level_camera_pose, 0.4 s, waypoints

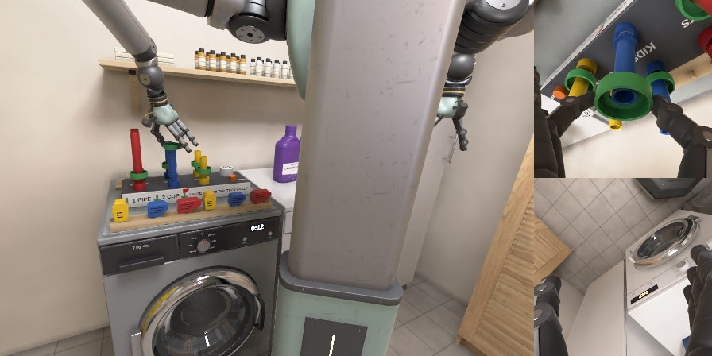R 571 107 822, 1 100 0, -99 1 14, 126, tips 0 -75 145, 23 74 147, 0 74 147, -23 74 147. L -334 178 905, 11 94 32, -95 0 32, 51, tips 0 36 145, 23 -86 142, 0 -33 146, -23 -86 142. Base. Camera 409, 2 30 95, 100 -6 0
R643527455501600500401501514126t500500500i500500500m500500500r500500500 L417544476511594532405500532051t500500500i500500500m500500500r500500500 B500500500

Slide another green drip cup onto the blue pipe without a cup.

L417546476511594532405500532037t500489498m500517496
